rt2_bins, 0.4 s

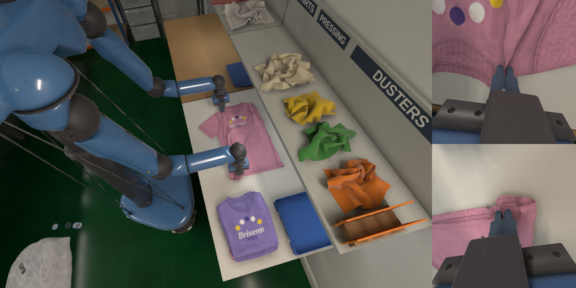R 525 -204 15, 7 0 -100, -100 4 -7, 4. L 546 219 15, 8 -1 -100, -100 0 -8, 4. Base. Camera 348 -592 1002, 9 50 -86, 97 -23 -3

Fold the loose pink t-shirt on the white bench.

0 128 128 134 128 127 129 255 128 129 134 130 126 128 241 128 128 128
